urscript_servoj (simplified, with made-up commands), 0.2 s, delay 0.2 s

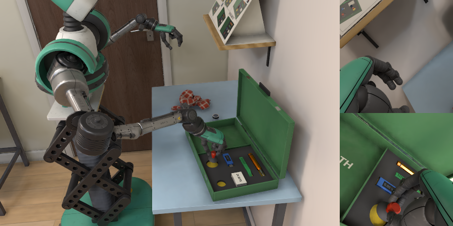R joints 59 66 -75 106 47 -47 44, 514 -269 79, -1 0 -100, 99 13 -1, 13, tips 14 34 124, 23 61 125, 7 63 125, -10 43 56, -22 42 51. L joints -21 44 44 129 72 -62 -11, 418 389 265, 37 -10 -92, -89 23 -38, 36, tips 15 -22 124, 24 -73 125, 6 -72 125, -10 -40 66, -21 -39 60. Torso joints 296. Base. Camera 363 -1170 855, 0 84 -54, 100 -4 -7
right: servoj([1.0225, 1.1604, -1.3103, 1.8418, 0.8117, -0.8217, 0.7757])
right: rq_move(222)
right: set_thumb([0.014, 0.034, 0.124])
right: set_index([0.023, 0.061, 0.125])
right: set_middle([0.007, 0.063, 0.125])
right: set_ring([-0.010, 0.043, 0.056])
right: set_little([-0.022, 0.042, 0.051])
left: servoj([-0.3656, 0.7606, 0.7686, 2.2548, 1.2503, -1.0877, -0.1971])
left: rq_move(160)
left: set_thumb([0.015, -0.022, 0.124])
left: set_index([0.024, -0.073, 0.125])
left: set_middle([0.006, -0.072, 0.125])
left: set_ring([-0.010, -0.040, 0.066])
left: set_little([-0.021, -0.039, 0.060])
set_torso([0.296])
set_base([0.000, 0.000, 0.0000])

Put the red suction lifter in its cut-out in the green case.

right: servoj([1.0084, 1.1599, -1.3142, 1.8412, 0.7933, -0.8099, 0.7882])
right: rq_move(255)
right: set_thumb([0.015, 0.047, 0.119])
right: set_index([0.022, 0.056, 0.123])
right: set_middle([0.006, 0.054, 0.121])
right: set_ring([-0.011, 0.043, 0.056])
right: set_little([-0.021, 0.041, 0.052])
left: set_thumb([0.015, -0.021, 0.124])
left: set_index([0.024, -0.072, 0.126])
left: set_ring([-0.010, -0.041, 0.065])
set_base([0.000, 0.000, -0.0001])
